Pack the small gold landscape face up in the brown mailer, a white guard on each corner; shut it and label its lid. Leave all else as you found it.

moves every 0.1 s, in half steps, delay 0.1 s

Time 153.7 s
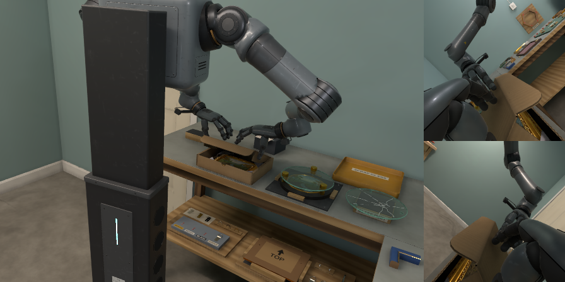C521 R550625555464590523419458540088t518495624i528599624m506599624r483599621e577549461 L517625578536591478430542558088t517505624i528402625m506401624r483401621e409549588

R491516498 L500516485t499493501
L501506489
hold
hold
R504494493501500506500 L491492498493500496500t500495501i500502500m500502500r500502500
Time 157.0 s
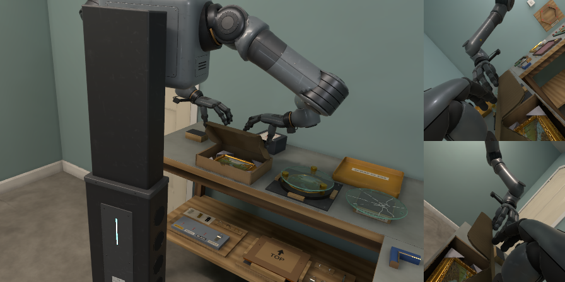C521 R556613558463588529428453551088t517495624i528599624m506599624r483599621e579543457 L516612584542588478424547546088t516506624i528401625m506401625r483401621e402543590

R484510508500500502500e500504506 L513510486498498499500
R484516500500494500500 L508516483500506500500
R483524492499490496500 L501524481502512501500t500497500
R482530488499486494500t500504501 L495532479505514503500t500495501
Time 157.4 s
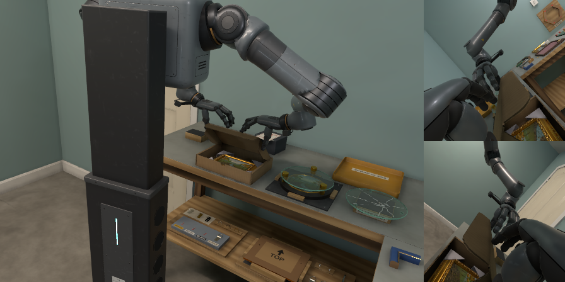C521 R553615558462588529427452550091t517491623i528599625m506599624r483599621e578545458 L518615581542588477425548546092t517510623i528401625m506401625r483401621e404545589

R484534486499484494500 L493536479505514503500t500494501
R486536487500486494500t500506501 L493536481507514502500t500493501e518508499
R489534488500488494500 L496534485507514504500t500492501
R490530492499488494500t499507501 L497530486505512505500
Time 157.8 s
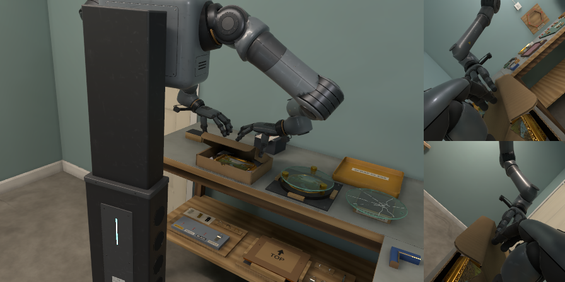C521 R550623555464590525420457542091t517491623i528599625m506599624r483599621e578547460 L516622577537590477429543555091t517509623i528401625m506401625r483401621e407547589

R490528492499488494500t499507501 L497528488503512503500t499492502
R492528492499488494500 L499526488503510503500
R493518496499492496500t499507501 L500518492502506501500t499492502
R496506499t499507502 L500508494502504500500
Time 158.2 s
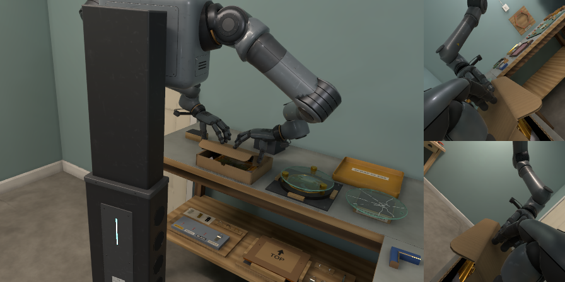C521 R549629553466592521416461536090t517493623i528600625m506599624r483599621e577549462 L515628575532592478432539562090t517507623i528401625m506401625r483401621e410548588

Lt499492502
Rt498508502i500500499 L503500497
Lt500493501i500501500m500501500r500501500
Ri500499499 L495492505497500497500t500498500i499507500m500507500r501507500
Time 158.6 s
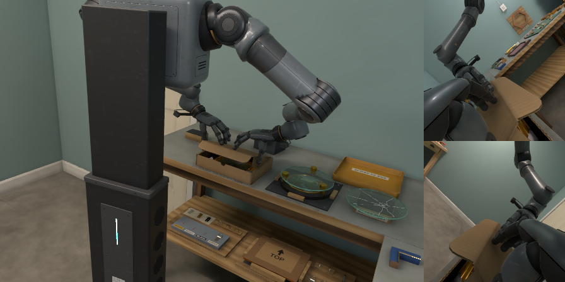C521 R548629553467592520415461536089t517493624i528599624m506599624r483599621e577549463 L514629575532592478432538563089t517506624i528401625m506401625r483401621e411549588

Rt499508501i500499500 L482480519495498495500t500499500i499512500m500512500r501512500
Ri500497501 L481458523495498497500i499511500m500512500r501512500
Ri500499501 L489438523497498505500t500501500i499511500m500512500r501512500e481456523
Rt500503500i500497501 L495438512499500519500t500495501i500499500m500499500r500504500e501436537
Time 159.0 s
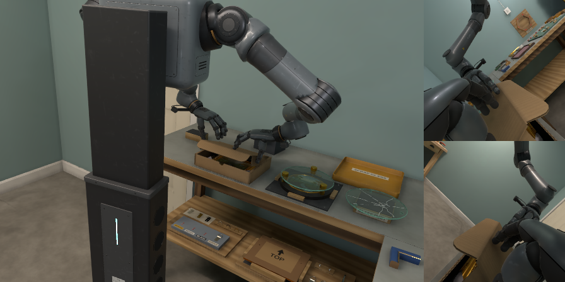C521 R548629553466592521415461536085t516498624i528600624m506599624r483599621e577549463 L512622579534591476432541561075t517505624i527413625m506413625r484413621e407547588

Rt500502500 L493450498496500534500t500499500i500500499m500501500e518430539
Rt500501500 L496460491495496545500t500494500i500504500m500504500r500503500e534424537
Rt500501500 L497462495496490550500t500491500i500505500m500505500e548416535
Rt500500501 L499470496501486545500t500489500i500505500m500504500
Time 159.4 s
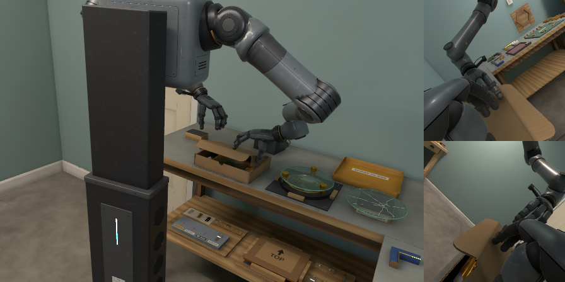C521 R548629553466592521415461536085t516498624i528599624m506599624r483599621e577550463 L510612579508596475422522558067t517501624i527417625m506417625r484418621e410532596

Rt500499500i500497501 L502480500505484536500t500490500
Rt500499500 L508486500507482529500t500498500i500501500
Rt501499499 L515490500509476527500i500502500m500501500
Rt501498500 L521492501512468524500t500498500i500500501
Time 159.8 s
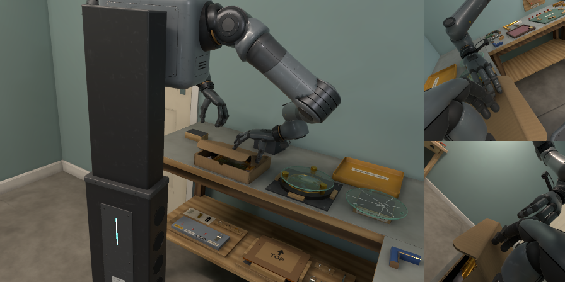C521 R548629553466592521415461536086t516497624i528599625m506599624r483599621e577550463 L510608579485597479412497547055t517492624i527420625m506420625r484420621e419518601

L525494500516464521500i500500501
Rt500498500 L524496498515462517500i500499500
L522498496513464511500t500496500e549442491
L520500497514466505500t500498500i500502500
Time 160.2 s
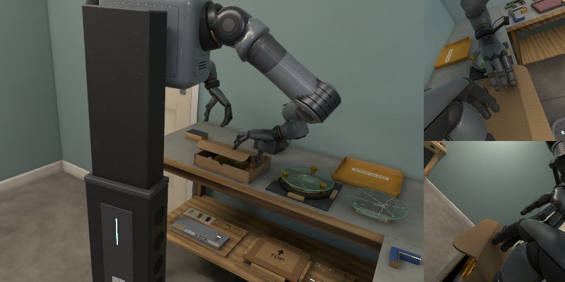C521 R548629553466592521415461536088t517495624i528599625m506599624r483599621e577550463 L514607579476596484404479521053t517490624i527420625m506420625r484420621e430504601

L517502496513466503500t499500500i500500499
L515502494511468501500t500499500i500499500m500499500
L515504494510468498500t500498500i500499500
L513504493511466495500
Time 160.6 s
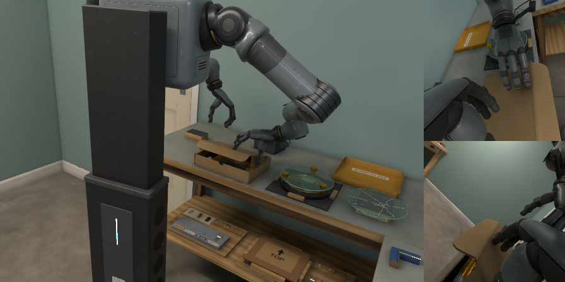C521 R548629553466592521415461536088t517494624i528599625m506599624r483599621e577550463 L518607579477597487403476495052t517488624i527420625m506420625r484420621e435500600

L512506491511466495500e480548503
L512508489511466493500
L511510485512466491500
L504516476515458486500m500501500
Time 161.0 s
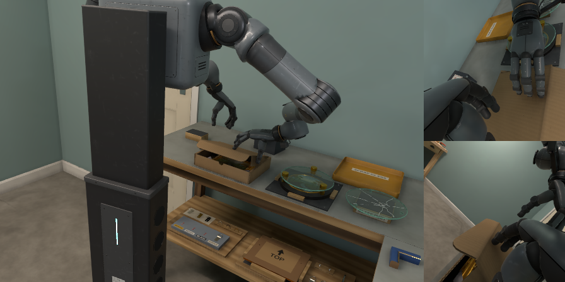C521 R548629553466592521415461536088t517494624i528599625m506599624r483599621e577550463 L521609576484598491407482469050t517487624i527420625m506419625r484420621e431511600

L497522464518450481500
L489530449517450477500e495596474
L482536439515456478500e502594467
L481532443512466481500e504578468
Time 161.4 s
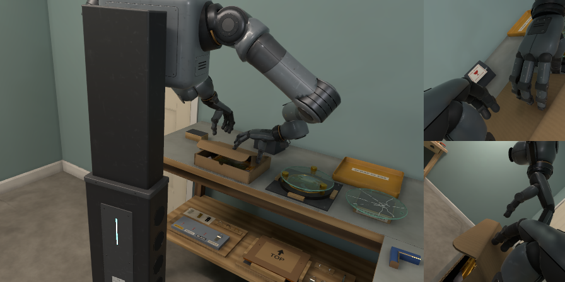C521 R548629553466592521415461536088t517494624i528598625m506599624r483599621e577550463 L520614568501600500423501437050t517486624i527420625m506420625r484420621e429530597

R500502500 L485524458509478487500
L492514477504490493500
L496508493
L498502500500500500500
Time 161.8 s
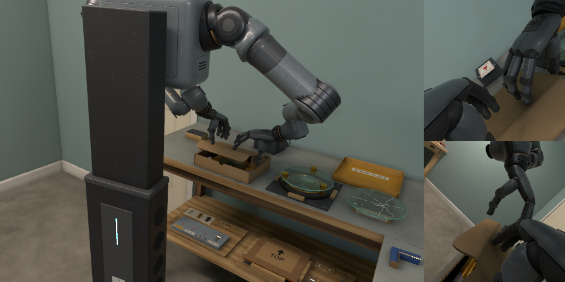C521 R548629553466592521415461536088t517494624i528598625m506599624r483599621e577550463 L518618560509599506433511427050t517486624i527420625m506420625r484420621e429542592

hold
hold
L500504500497500505500
L499512502494500508500
L500518506491500513500
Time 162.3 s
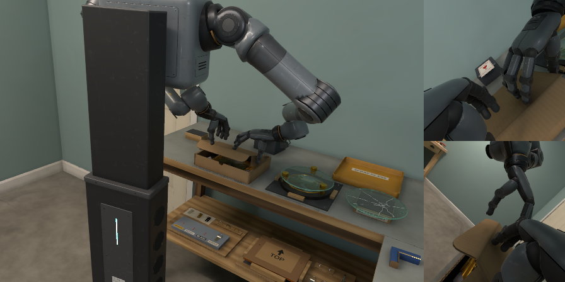C521 R548629553466592521415461536088t517494624i528598625m506599624r483599621e577550463 L518619560508600506433509426050t517486624i527420625m506420625r484420621e429542592

L498522509489500515500
L498520509489500513500
L498514507492498510500
R511492495500502502500 L499506504495500505500
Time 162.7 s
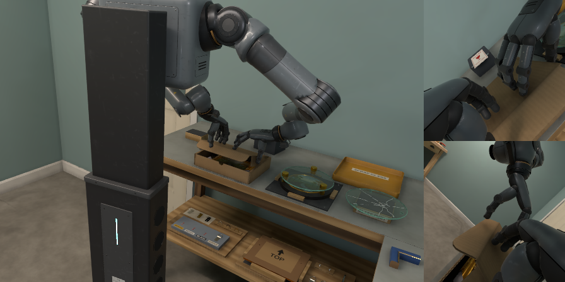C521 R548629553466592521415461536088t517494624i528598625m506599624r483599621e577550463 L517623562498600498433497426050t517486624i527420625m506420625r484420621e430542592

R527478491501504506500 L500502500499500502500
R528460503502504500500i500501500e515472492
R522446523499502488500e525458502
R512458555501508481500e523472517
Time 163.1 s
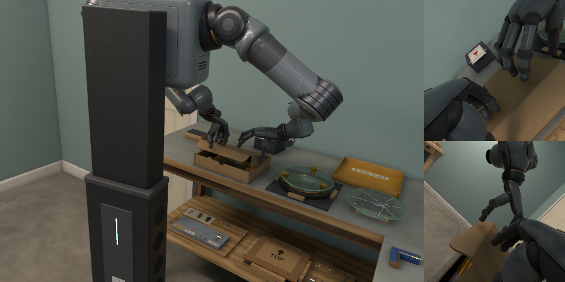C521 R552624552465591522417459537087t517494624i528597625m506599624r483599621e579547461 L517624562495600496433494426050t517486624i527420625m506420625r484420621e431542592

R503486584507516478500
R498510598508520475500
R497522602510522473500
R496532598509522471500
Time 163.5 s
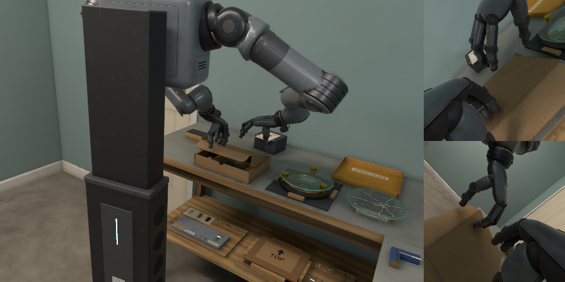C521 R555620568483595527415472545088t517494624i528598625m506599624r483599621e582545467 L517624562495600496433494426050t517486624i527420625m506420625r484420621e431542591

R495540594507520471500
R494546590506518474500
R493554586504518476500
R491548570503514481500
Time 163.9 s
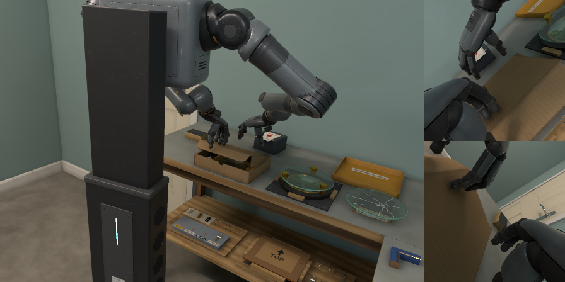C521 R555629589507595531418487556088t517494624i528598625m506599624r483599621e580553481 L517624562495600496433494426050t517486624i527420625m506420625r484420621e431542591

R492536550502510485500
R497522528
R498510509501502496500
hold
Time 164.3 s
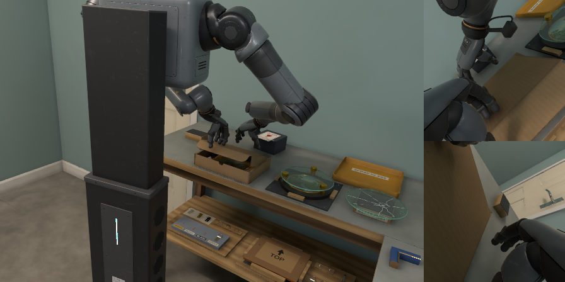C521 R554637601519593531422495562088t517494624i528598625m506599624r483599621e573562490 L517624562495600496433494426050t517486624i527420625m506420625r484420621e431542591

hold
hold
Ri500501500m500498500
Rt500498499i500503499m500479496r501488500
Rt500495499i500505499m500459482r503462491
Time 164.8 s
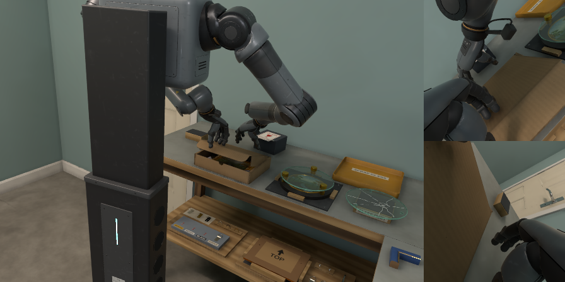C521 R554637601520593532422496562088t517494624i528599625m506599624r483599621e572562490 L517624562495600496433494426050t517486624i527420625m506420625r484420621e431542591

Rt500494498i500503499m500452461r504447468
Rt500494498i500501500m500467457r503455453
Rt500497499m500486474r501478461
hold
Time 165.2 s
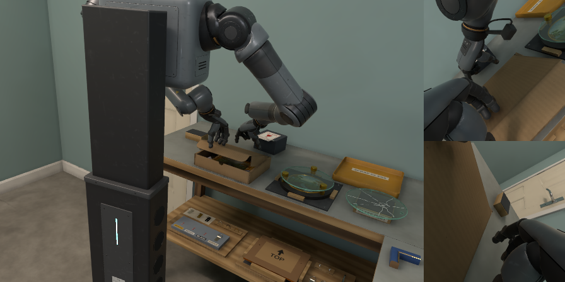C521 R554637601520593532422496562070t517489622i529602624m506547589r487545591e572562490 L517624562495600496433494426050t517486624i527420625m506420625r484420621e431542591

Ri500501500m500499495r500499493
Rr500500495
Ri500502500r500501495
Ri500502499r500501497
